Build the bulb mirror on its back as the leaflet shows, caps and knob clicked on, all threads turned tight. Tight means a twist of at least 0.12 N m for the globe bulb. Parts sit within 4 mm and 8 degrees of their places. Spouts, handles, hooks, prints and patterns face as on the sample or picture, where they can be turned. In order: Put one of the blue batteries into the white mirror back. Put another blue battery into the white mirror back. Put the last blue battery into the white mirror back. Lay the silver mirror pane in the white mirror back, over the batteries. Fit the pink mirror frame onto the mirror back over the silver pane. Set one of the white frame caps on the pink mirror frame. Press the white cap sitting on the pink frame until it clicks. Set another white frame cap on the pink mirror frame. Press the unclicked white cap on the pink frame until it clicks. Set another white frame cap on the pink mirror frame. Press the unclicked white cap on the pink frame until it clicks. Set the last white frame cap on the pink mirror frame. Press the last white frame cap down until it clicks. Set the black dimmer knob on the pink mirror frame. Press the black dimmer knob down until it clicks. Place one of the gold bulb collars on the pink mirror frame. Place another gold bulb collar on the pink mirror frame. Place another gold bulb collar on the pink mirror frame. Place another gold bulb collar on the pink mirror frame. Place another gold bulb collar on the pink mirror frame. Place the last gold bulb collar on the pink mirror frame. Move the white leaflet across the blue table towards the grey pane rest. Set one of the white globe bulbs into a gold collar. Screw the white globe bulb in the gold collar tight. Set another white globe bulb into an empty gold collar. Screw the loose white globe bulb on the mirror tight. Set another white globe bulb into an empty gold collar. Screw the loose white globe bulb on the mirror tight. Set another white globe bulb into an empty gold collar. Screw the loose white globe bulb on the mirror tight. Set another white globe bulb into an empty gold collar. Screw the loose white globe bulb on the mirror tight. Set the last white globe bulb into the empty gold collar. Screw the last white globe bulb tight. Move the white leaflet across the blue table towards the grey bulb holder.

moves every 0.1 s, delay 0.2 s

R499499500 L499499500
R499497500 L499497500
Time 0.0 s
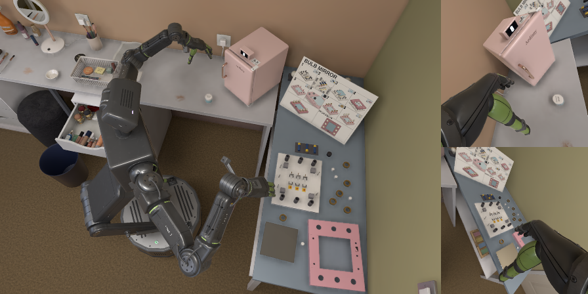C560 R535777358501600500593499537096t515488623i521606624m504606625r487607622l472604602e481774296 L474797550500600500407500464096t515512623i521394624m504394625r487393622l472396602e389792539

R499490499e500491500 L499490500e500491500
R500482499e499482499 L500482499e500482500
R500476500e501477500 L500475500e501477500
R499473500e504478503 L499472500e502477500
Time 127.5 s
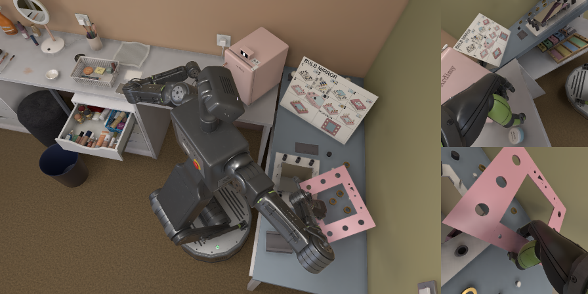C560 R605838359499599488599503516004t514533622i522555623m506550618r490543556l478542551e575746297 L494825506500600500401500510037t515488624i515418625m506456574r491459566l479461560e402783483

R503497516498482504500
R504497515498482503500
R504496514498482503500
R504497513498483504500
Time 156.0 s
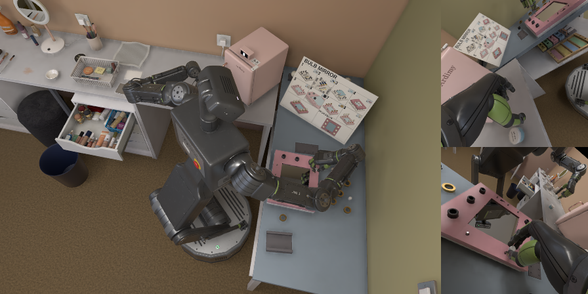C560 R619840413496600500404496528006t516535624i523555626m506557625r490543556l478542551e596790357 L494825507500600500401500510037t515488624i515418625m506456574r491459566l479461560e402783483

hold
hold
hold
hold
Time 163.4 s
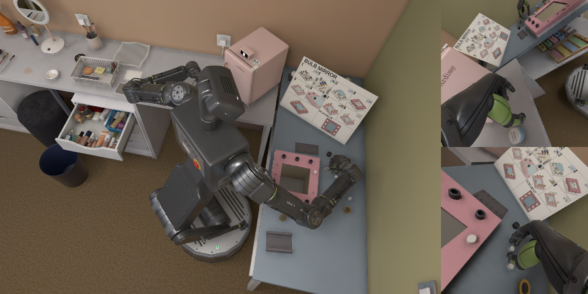C560 R643850418500600503511497599022t515528624i524565626m506566625r490540566l478539560e588797342 L494825507500600500401500510037t515488624i515418625m506456574r491459566l479461560e402783483

R507509505
R506513504
R503513502
R501509500
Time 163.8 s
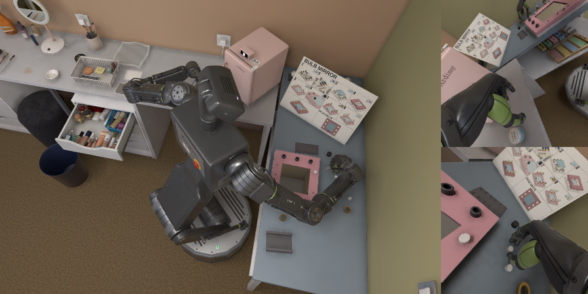C560 R645853420500600503511497599022t515528624i524565626m506566625r490540566l478539560e589798346 L494825507500600500401500510037t515488624i515418625m506456574r491459566l479461560e402783483

R499505499
hold
hold
Rt500500501
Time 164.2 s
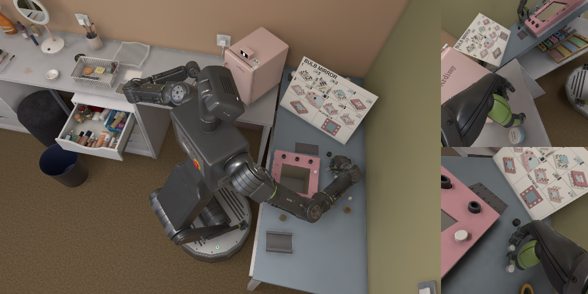C560 R646856421500600503511497599022t515528624i524565626m506566625r490540566l478539560e589798349 L494825507500600500401500510037t515488624i515418625m506456574r491459566l479461560e402783483

Rt500504501i500494500m500495501
Rt500509500m500491500
Rt500506500i500493500m500495500
Rt500507499m500495499
Rt500505498i499497499m500498499
Rt501511497i499495498m500495498r500500498l500501498
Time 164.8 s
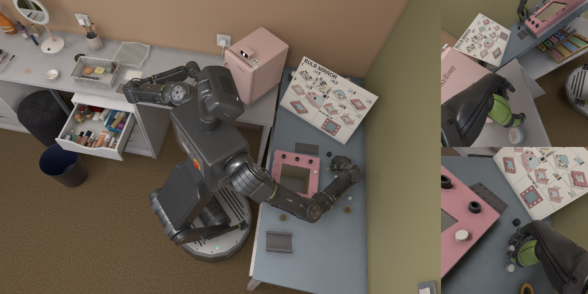C560 R646856421500600503511497599012t515532625i524559626m506559625r490540566l478539560e589798348 L494825506500600500401500510037t515488624i515418625m506456574r491459566l479461560e402783483

Rt501516495i498493497m499494497r500500497l501500497
Rl501501497
Ri499493498r500500497l501501497
R499501500r500500497
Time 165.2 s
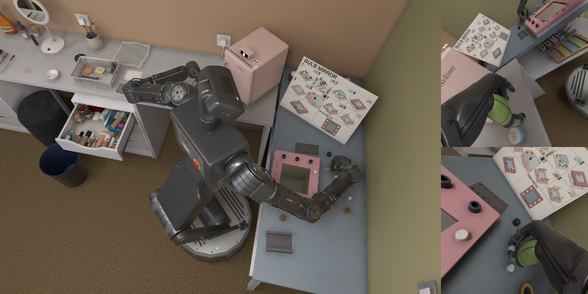C560 R646856421500600503511497599008t515534624i524557625m506557624r490540564l479539558e589798348 L494825507500600500401500510037t515488624i515418625m506456574r491459566l479461560e402783483

R499499500l500500498
R499494500t502513496i498493497r500500497l500500498
R498487498
R492479491r500501497l500501498e501493479
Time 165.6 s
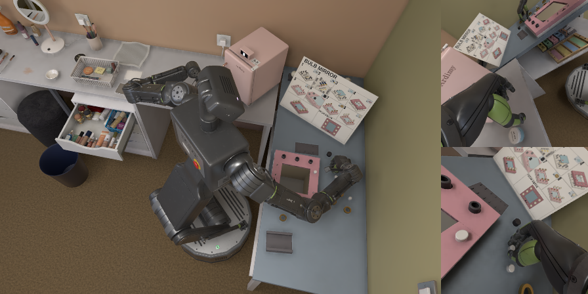C560 R646856421500600503511497599006t514536624i524557626m506557624r491540560l479540555e589799348 L494825507500600500401500510037t515488624i515418625m506456574r491459566l479461560e402783483

R484474483
R474477472
R467483465r499501499l500501499
R464487462
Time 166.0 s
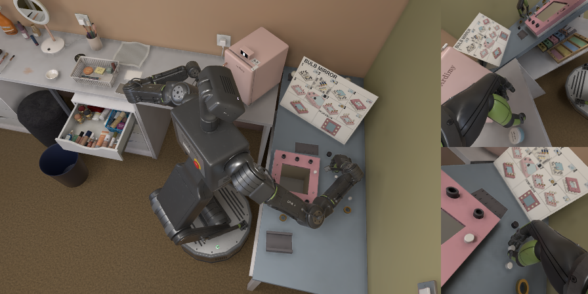C560 R642848417501600503511497599006t514535624i523557625m506557624r491541557l479541552e589796340 L495826507500600500401500510037t515488624i515418625m506456574r491459566l479461560e402784483

R463488461
R463489462r500502499l500500499
R464490463
R469494468
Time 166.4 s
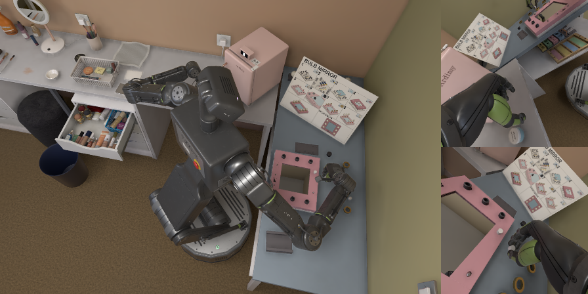C560 R628842401501600503511497599006t514535624i523557625m506557624r490542556l478542552e581790317 L494825506500600500401500510037t515488624i515418625m506456574r491459566l479461560e402783483

R475498474500501501500
R485505485
R495510496
R501508500
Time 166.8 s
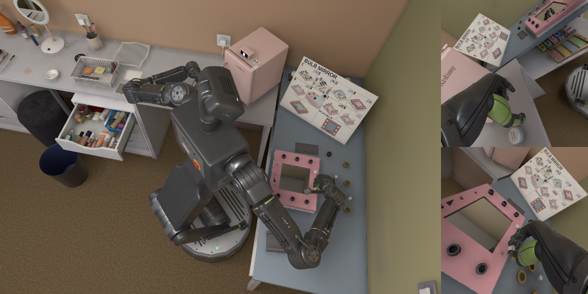C560 R615839388501600504511496599006t514535624i523557625m506557624r490543556l478542551e574774301 L494825506500600500401500510037t515488624i515418625m506456574r491459566l479461560e402783483

R502503500
R500501500
hold
hold
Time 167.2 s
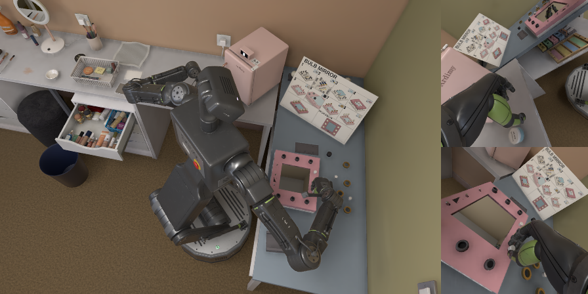C560 R613842386500600503511497599006t514535624i523557625m506557624r490543556l478542551e573774300 L494825506500600500401500510037t515488624i515418625m506456574r491459566l479461560e402783483

R500499501
hold
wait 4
R501500501
hold
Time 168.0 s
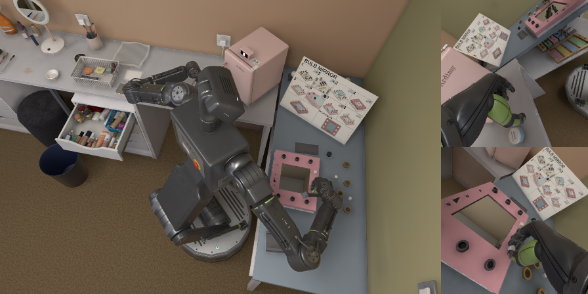C560 R613842386500600503511497599006t514535624i523557625m506557624r490543556l478542551e573775300 L494825506500600500401500510037t515488624i515418625m506456574r491459566l479461560e402783483

hold
hold
R501503500
R501507501
R501508501
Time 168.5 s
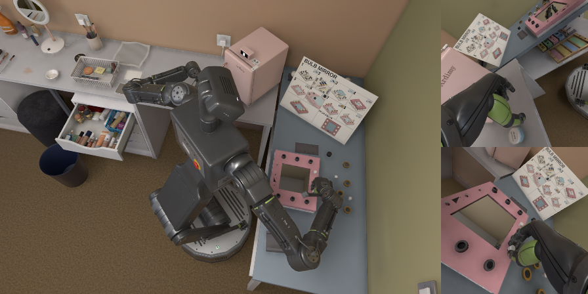C560 R613843386500600503511497599006t514535624i523557625m506557624r490543556l478542551e573775300 L494825506500600500401500510037t515488624i515418625m506456574r491459566l479461560e402783483

R501507501
R500504500
hold
hold
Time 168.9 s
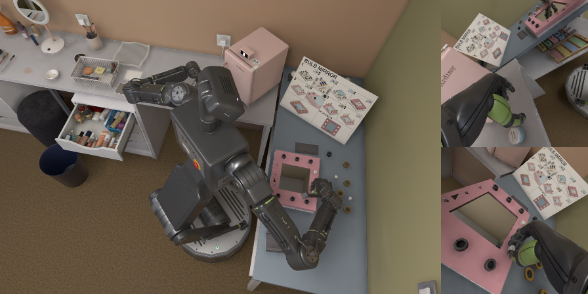C560 R614846386500600503511497599006t514535624i523557625m506557624r490543556l478542551e573778301 L494825506500600500401500510037t515488624i515418625m506456574r491459566l479461560e402783483

Rt501510497i499495498m500496499
Rt500503499i500498499m500499499
Rt500499500i500501500m500501500
Rt500497500i500503500m500503500
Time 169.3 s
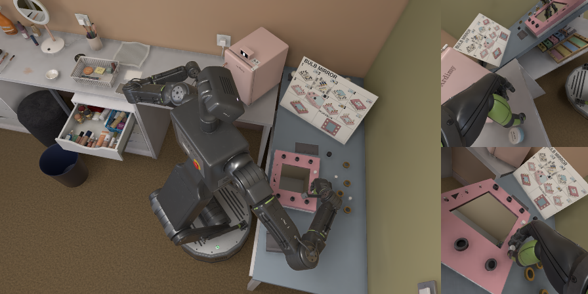C560 R614846386500600503511497599007t514535624i523557625m506557624r490543556l478542551e573778301 L494825506500600500401500510037t515488624i515418625m506456574r491459566l479461560e402783483

Rt500495500i500505500m500505500
Rt501494500i500508500m500508500r500498504l500498504
Rt501494500i500506500m500506501l500499503
Rt501495500i500503500m501503501r500498507l501498506
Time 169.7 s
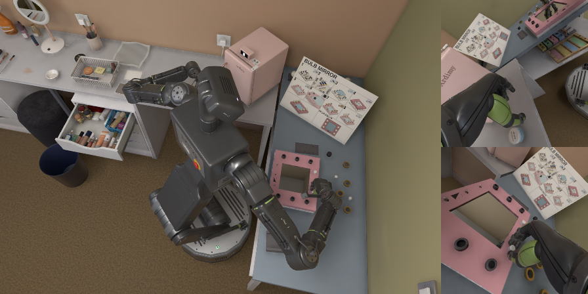C560 R614846386500600503511497599011t514533624i524559625m506559624r490543556l478542551e573778301 L494825506500600500401500510037t515488624i515418625m506456574r491459566l479461560e402783483

Rr500500504l501500503
R500495500r500500504l500500503
R501490499l500500502
R503489495t500501500r500500502
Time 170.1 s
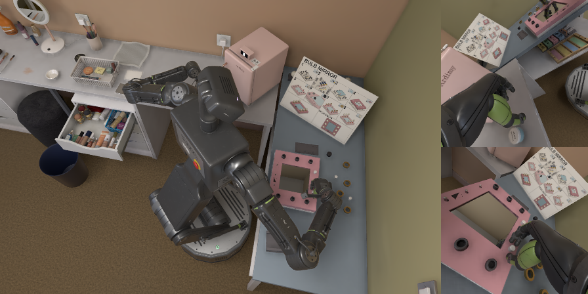C560 R614846386500600503511497599024t515527624i524565625m506566625r490541562l478540556e573778301 L494825506500600500401500510037t515488624i515418625m506456574r491459566l479461560e402783483

R504493490t500502500r500500502
R504499489l501500501
R504502492r500499501
R502504495
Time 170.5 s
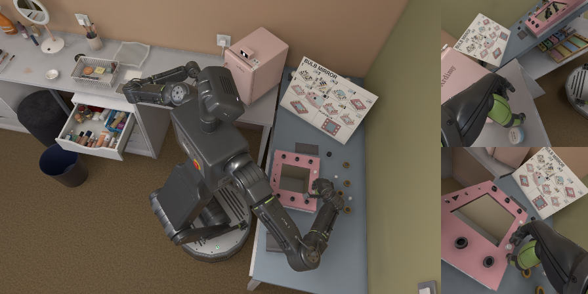C560 R615843384500600503511497599024t515527624i524565625m507565625r490541565l478540558e573774300 L494825506500600500401500510037t515488624i515418625m506456574r491459566l479461560e402783483

R501505498l500499501
R500505498499500501500
Ri500500501
hold
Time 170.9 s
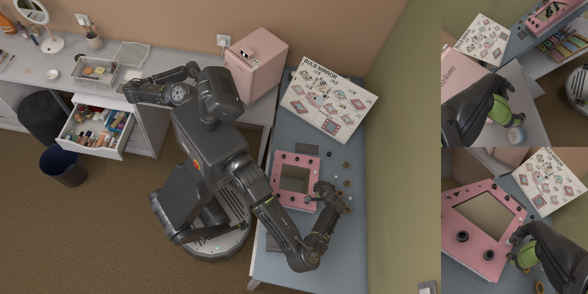C560 R616843382500600504511496599023t515528624i524565625m507565625r490540566l479539559e573773299 L494825506500600500401500510037t515488624i515418625m506456574r491459566l479461560e402783483

hold
R499508498
R498511496498499501500
R498514495497499501500
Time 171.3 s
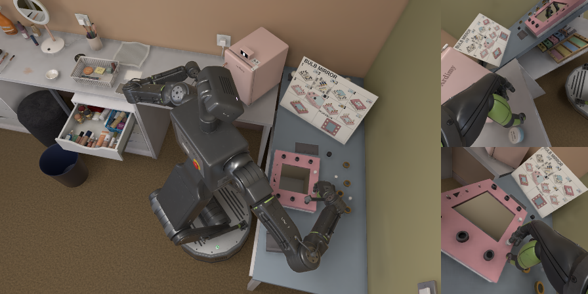C560 R616843382500600504511496599023t515528624i524565625m507565625r490540566l479539560e573773299 L494825506500600500401500510037t515488624i515418625m506456574r491459566l479461560e402783483

R497517494496500502500i499500500
R497519493
R497521492496499502500
R497521492
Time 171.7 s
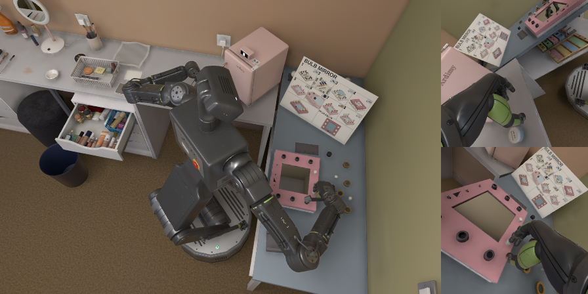C560 R616844382499600504511496599023t515528624i524566625m507565625r490540566l479539560e573774300 L494825507500600500401500510037t515488624i515418625m506456574r491459566l479461560e402783483

hold
Ri500498502
hold
R497520492
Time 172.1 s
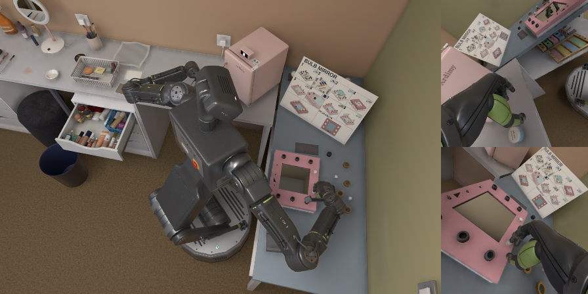C560 R615844382499600505511495599023t515528624i523566624m507565625r490540566l479539560e572775300 L494825507500600500401500510037t515488624i515418625m506456574r491459566l479461560e402783483

R497517493
R498512496496499500500i500499501
R499506499497499499500
R499499500498500499500
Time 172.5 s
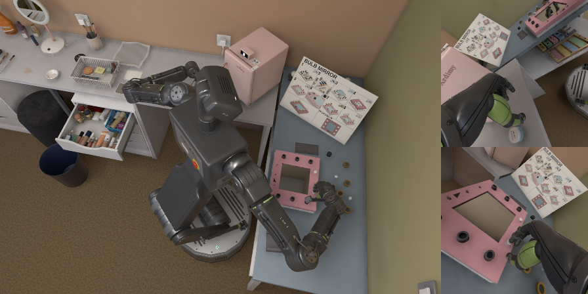C560 R616843382499600505511495599023t515528624i523566626m507565625r490540566l479539560e573774300 L494825507500600500401500510037t515488624i515418625m506456574r491459566l479461560e402783484

R499496500
R500493501
R500493501i500501499
R500496501
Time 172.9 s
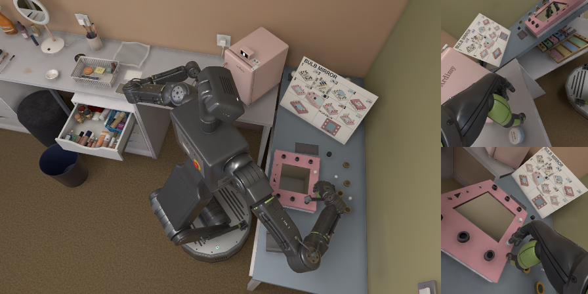C560 R615843382500600504511496599022t515528624i523565626m507565625r490540566l479539560e573773299 L494825506500600500401500511037t515488624i515418625m506456574r491459566l479461560e402784483

hold
hold
hold
R500503499
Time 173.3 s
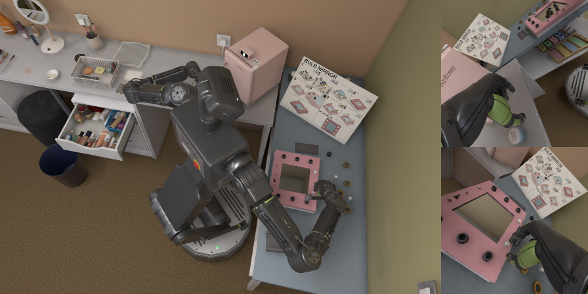C560 R615841382500600503511497599023t515528624i523565625m507565625r490540566l479539560e573772299 L494825506500600500401500510037t515488624i515418625m506456574r491459566l479461560e402783483

R500506498
R499508498
R500506498
R500503499
hold
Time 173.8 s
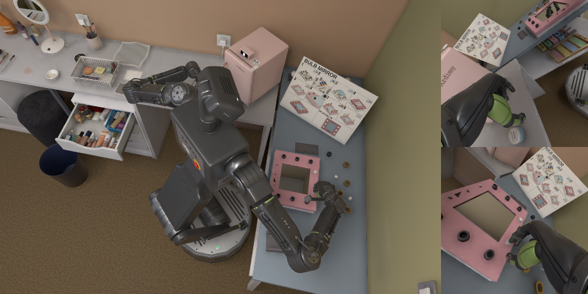C560 R615843381500600503511497599023t515528624i523565625m507565625r490540566l479539560e573773299 L494825506500600500401500510037t515488624i515418625m506456574r491459566l479461560e402783483

hold
R500507498498500501500
R499510496
R498513495498499501500
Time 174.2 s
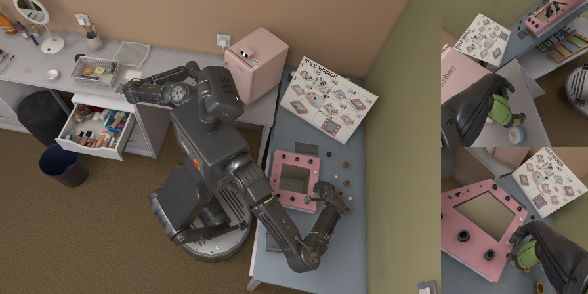C560 R615843382500600504511496599023t515528624i523565625m507565625r490540566l479539560e573773299 L494825506500600500401500510037t515488624i515418625m506456574r491459566l479461560e402783483

R498517494497499502500
R497520493i501501501
R497522492496499502500
R497522492i501501502
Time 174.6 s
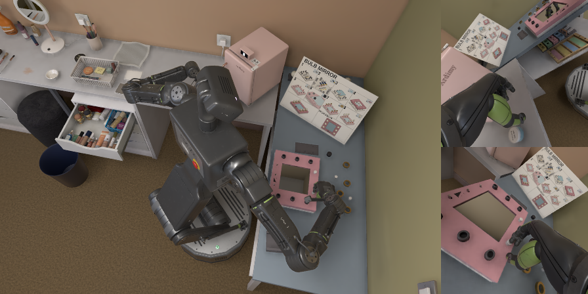C560 R615844382499600504511496599023t515528624i523565624m507565625r490540566l479539560e573774300 L494825507500600500401500510037t515488624i515418625m506456574r491459566l479461560e402783483

hold
hold
R497516494496500501500i501503502
R498509496497500501500
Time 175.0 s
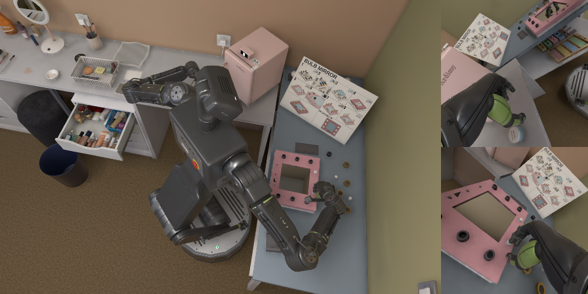C560 R616844382499600505510495599022t515528624i524564624m507565625r490540566l479539560e572775300 L494825507500600500401500510037t515488624i515418625m506456574r491459566l479461560e402783483

R500497499498499500500i501503502
R503485503499498500500i500503502
R514481514500497499500i500501501
R526487523500495499500i499499499
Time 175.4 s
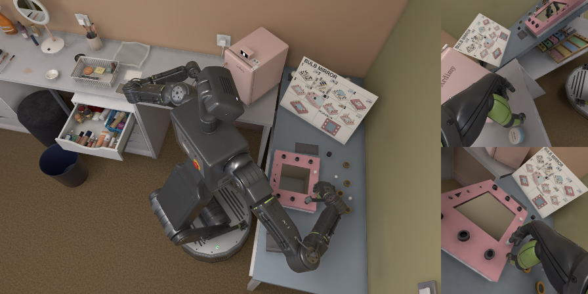C560 R616843381499600505510496599023t515528624i524566626m507565625r490540566l479539560e572774299 L494825506500600500401500511037t515488624i515418625m506456574r491459566l479461560e402784484

R534500529499494500500i500498498
R538509532499494500500i500499499
R538513533499495499500
R538513532500495499500
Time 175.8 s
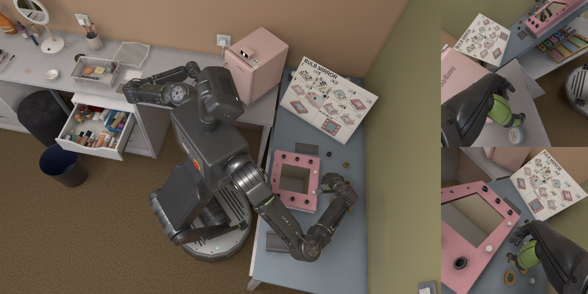C560 R625839390499600505504496600023t515528624i524566626m507565625r490540566l479539560e578784309 L494825506500600500401500510037t515488624i515418625m506456574r491459566l479461560e402784483

R533512528500495499500
R527511523500496499500
R516511513500498499500
R506510504499499499500
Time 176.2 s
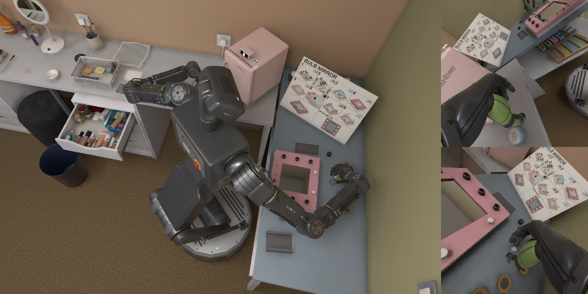C560 R642845405499600504495496600023t515528624i524566625m507565625r490540566l479539560e587794332 L494825507500600500401500510037t515488624i515418625m506456574r491459566l479461560e402783483

R502506500
R501501500
R500500499
hold
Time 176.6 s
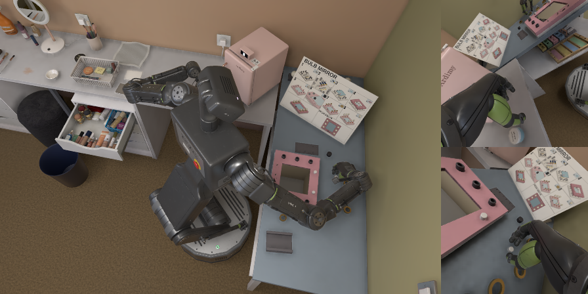C560 R645849408499600503493497600023t515528624i524566625m507565625r490540566l479539560e590795340 L494825507500600500401500510037t515488624i515418625m506456574r491459566l479461560e402783483

hold
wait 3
R499499499
hold
hold
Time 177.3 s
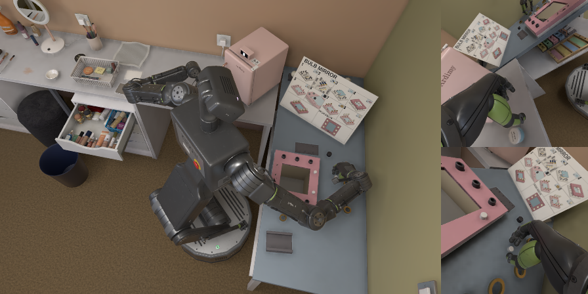C560 R645849408500600503493497600023t515528624i524566625m507565625r490540566l479539560e590795340 L494825507500600500401500510037t515488624i515418625m506456574r491459566l479461560e402783483

hold
R503502503
R506505507
R506510507
R504514505501500499500
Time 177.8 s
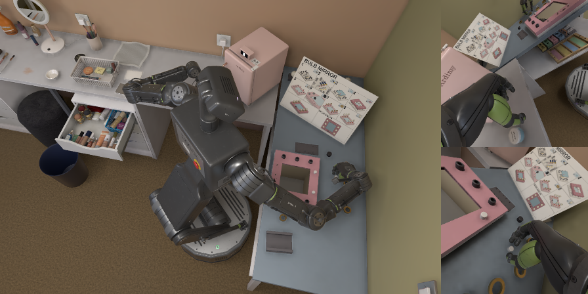C560 R646850408500600503494497600023t515528624i524566625m507565625r490540566l479539560e590795341 L494825506500600500401500510037t515488624i515418625m506456574r491459566l479461560e402783483

R501513503
R500510500
R500505499
hold
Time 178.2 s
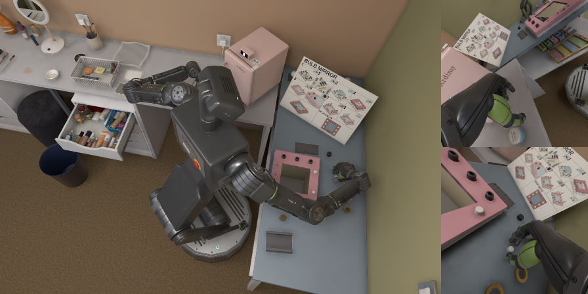C560 R648855411500600504494496600023t515528624i524566625m507565625r490540566l479539560e590796346 L494825507500600500401500510037t515488624i515418625m506456574r491459566l479461560e402783483

hold
Rt499500501
Rt499504501i500495500m500495500
Rt499509500
Rt499506500i500494500m500495500
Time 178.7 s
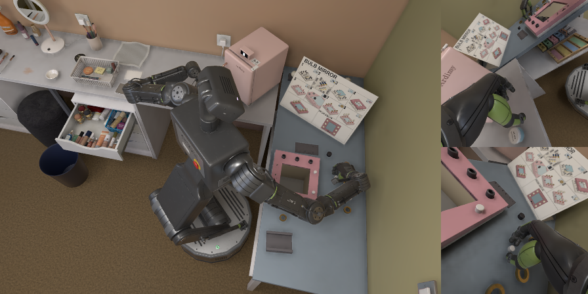C560 R648856411500600504494496600023t516528624i524566626m507565625r490540566l479539560e590796347 L494825507500600500401500510037t515488624i515418625m506456574r491459566l479461560e402783483

Rt500507499i500494500m500495500
Ri499498500m500498500
Rt500510497i499496498m500496498r500500498l500501498
Rt501515495i499495497m499495497r500500497l501500497
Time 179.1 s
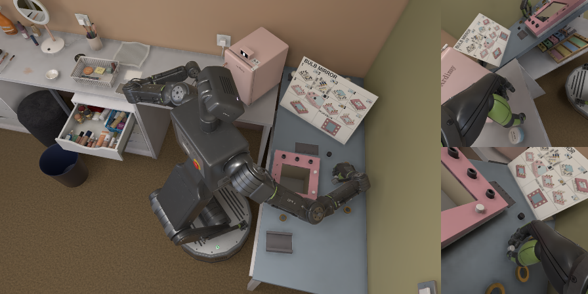C560 R648856410500600504494496600011t515533625i524558626m507559625r490540566l479539560e590796347 L494825506500600500401500510037t515488624i515418625m506456574r491459566l479461560e402783483

Rt501515495i499493497m499494497r500500497l501500497
Rr500500497l501501497
R499500500r500500497l501500497
R499498500r500500497l500500498
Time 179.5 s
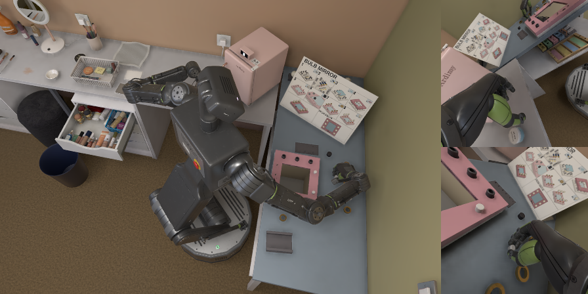C560 R648856410500600504494496600007t515536624i524558625m506558624r490540563l479539557e590796347 L494825507500600500401500510037t515488624i515418625m506456574r491459566l479461560e402783483

R499493500r500500497l500500498
R498487500
R495476501500499500500r500501497l500501498e501492488
R488468501500498500500e501490481
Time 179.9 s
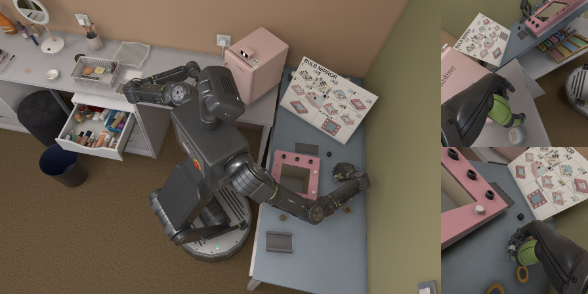C560 R648854411500600504494496600007t515536624i524558625m506558624r490540559l479540554e590796346 L494825507500600500401500510037t515488624i515418625m506456574r491459566l479461560e402784483

R474468504500497500500
R460476506500497500500r499501499l500501499
R452485508500497500500
R450492509500497501500
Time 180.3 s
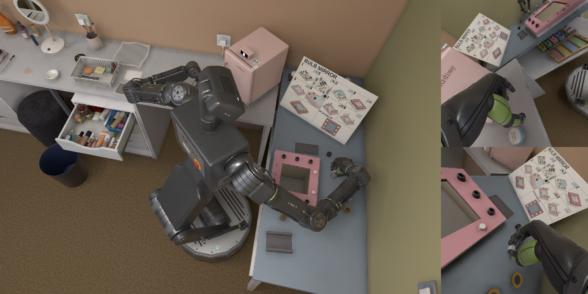C560 R640842412501600503490497599007t515536624i524558625m506558624r491541557l479540552e590793339 L495825507500600500401500510037t515488624i515418625m506456574r491459566l479461560e402783483

R449496510500497501500t500512496r500502499l500501499
R449497510501497501500
R450497509501497500500
R449497509500496500500
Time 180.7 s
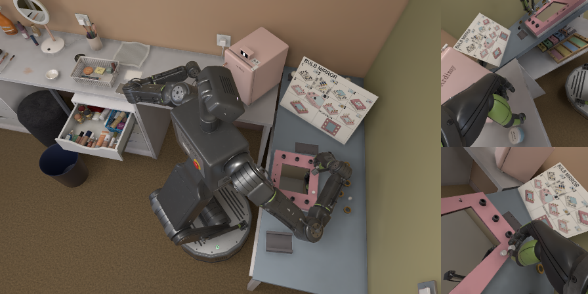C560 R618839416500600503486497599007t515536624i524558625m506558624r490542556l478542551e585794328 L494825507500600500401500510037t515488624i515418625m506456574r491459566l479461560e402783483

R449497509500496501500
R450497509500497501500
R451498509500497501500
R452499509500497501500
